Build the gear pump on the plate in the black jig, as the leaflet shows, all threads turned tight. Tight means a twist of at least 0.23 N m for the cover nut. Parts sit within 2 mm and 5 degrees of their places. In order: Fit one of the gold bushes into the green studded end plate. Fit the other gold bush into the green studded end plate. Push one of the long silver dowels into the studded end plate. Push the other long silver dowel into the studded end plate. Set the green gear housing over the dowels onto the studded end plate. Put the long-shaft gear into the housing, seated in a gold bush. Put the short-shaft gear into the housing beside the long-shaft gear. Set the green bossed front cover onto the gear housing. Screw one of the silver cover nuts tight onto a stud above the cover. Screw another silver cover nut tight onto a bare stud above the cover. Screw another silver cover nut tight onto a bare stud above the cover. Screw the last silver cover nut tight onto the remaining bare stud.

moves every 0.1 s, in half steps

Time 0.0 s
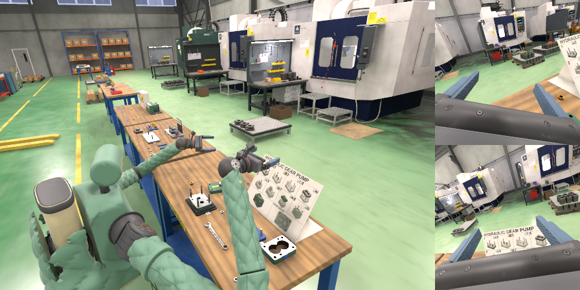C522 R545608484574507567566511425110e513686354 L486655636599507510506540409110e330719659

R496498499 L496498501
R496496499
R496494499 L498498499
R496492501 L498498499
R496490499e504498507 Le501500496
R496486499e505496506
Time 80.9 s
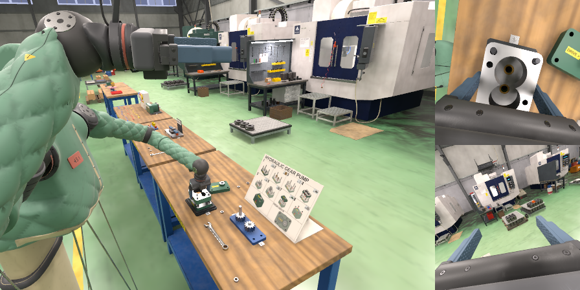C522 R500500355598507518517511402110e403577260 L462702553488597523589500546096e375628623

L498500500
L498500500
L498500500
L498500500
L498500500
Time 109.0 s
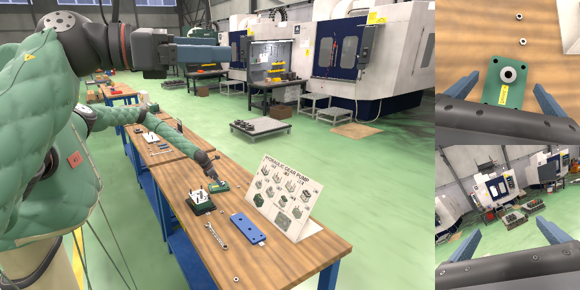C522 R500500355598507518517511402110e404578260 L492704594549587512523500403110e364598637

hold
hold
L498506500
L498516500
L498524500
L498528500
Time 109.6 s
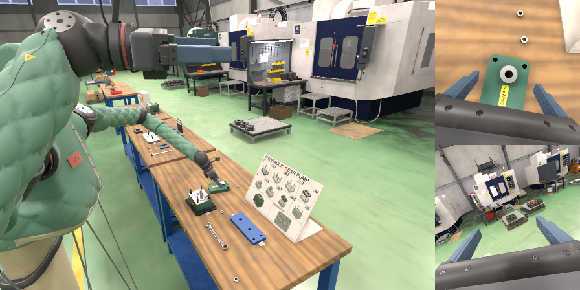C522 R500500355598507518517511402110e404578260 L492707593549587512523500403110e365600636

L498530500
L498530500
L498526500
L496520499
L498510500
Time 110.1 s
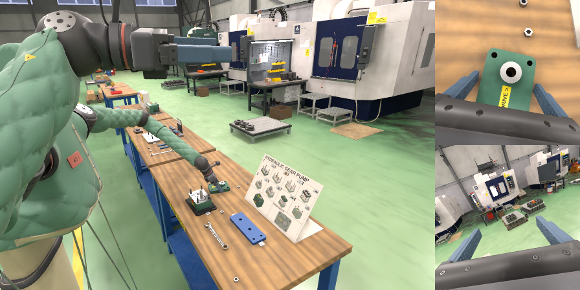C522 R500500355598507518517511402110e404578260 L492715593549587512523500403110e366603635

L498502500
hold
hold
L498496500498500500460
L498496500498500500460
L498498502500500498460
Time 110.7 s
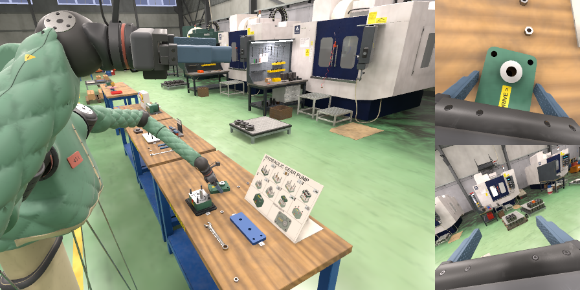C522 R500500355598507518517511402110e404578260 L492716593549587511523500403102e366604635

L498498500500500498460
L498498500500500500490
L498498500500500500490
L498498500500500500490
hold
L498496500
L498488500
L498476500
L498450500
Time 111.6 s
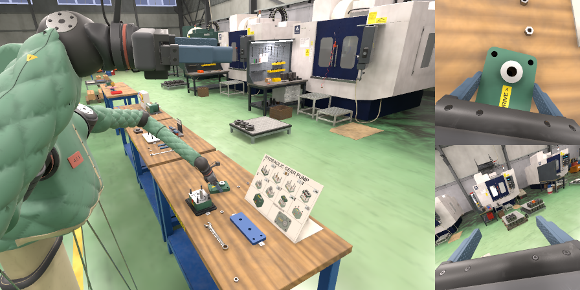C522 R501500356598507518517511402110e404578260 L491715594548587511523500403096e366604635

L497420495500504498500e494464511
L488394479501516496500
L475376462500530498500
L464384446500544498500
L457402434500556498500
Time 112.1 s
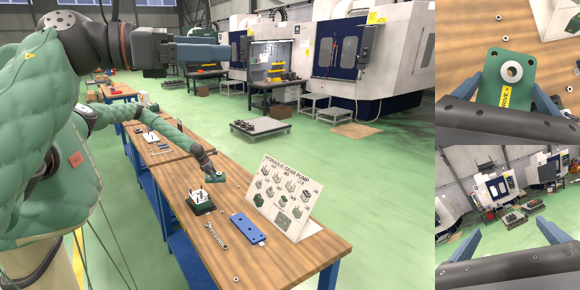C522 R500499356598507518517511402110e403578260 L486692585549587499498500400096e358592639

L452430427500562498500
L454440425501566496500
L450450424501568496500e487472505
L445456421500570498500
L445462421498568498500
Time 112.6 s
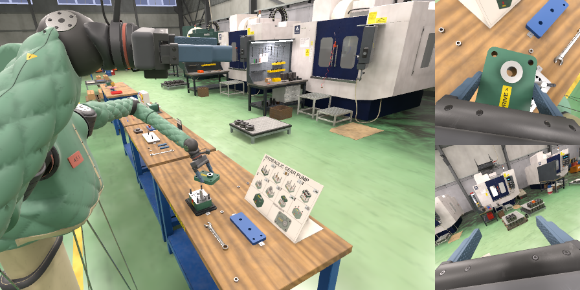C522 R500500356598507518517511402110e404578260 L473682566540587471441500419096e351584641

L443470421498568498500
L450478435500558498500
L458488446500548498500
L473500464498534498500
L483508476498520500500
